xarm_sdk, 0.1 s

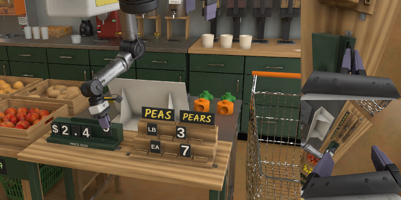R 449 -69 620, -1 27 -96, 75 -63 -19, 94. L 23 40 117, 32 0 -95, 0 -100 0, 6. Camera 666 -1267 741, -30 89 -34, 95 31 -3
right.set_servo_cartesian([449.5, -69.5, 620.2, -168.7, -11.3, 47.8])
right.set_gripper_position(850)
left.set_servo_cartesian([22.7, 40.2, 116.5, 179.8, -18.5, 0.1])
left.set_gripper_position(57)

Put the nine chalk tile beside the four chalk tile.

left.set_servo_cartesian([-21.3, 48.1, 109.5, 179.8, -18.4, 0.1])
left.set_gripper_position(3)
